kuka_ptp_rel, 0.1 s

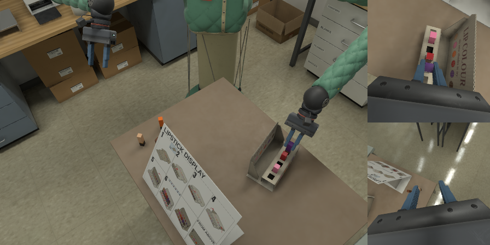R joints 106 70 -87 123 -112 83 63, 736 -382 1254, 63 -11 -77, -18 -98 0, 50. L joints 105 62 -124 107 77 -32 -159, 834 355 950, 53 -31 -79, -51 -86 -1, 19. Torso joints 696. Base. Camera 1461 97 1931, -58 -15 -80, -14 99 -8

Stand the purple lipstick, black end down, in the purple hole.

L: PTP_REL {A1 -0.31, A2 -0.15, A3 0.00, A4 -0.23, A5 -0.16, A6 0.25, A7 0.06}
L: GRIP(0.0)
